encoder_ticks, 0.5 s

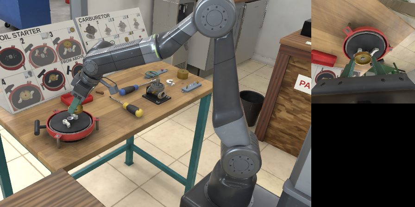R joints -32 27 85 0 42 0, 571 244 110, 38 23 -90, -53 85 0, 48. Torso joints 385. Base. Camera -216 750 669, 56 -66 -50, -73 -68 8
1682,2350,3021,2046,2521,2053,48,385,0,0,2048

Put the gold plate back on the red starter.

1671,2376,2988,2051,2528,2045,38,385,0,0,2048
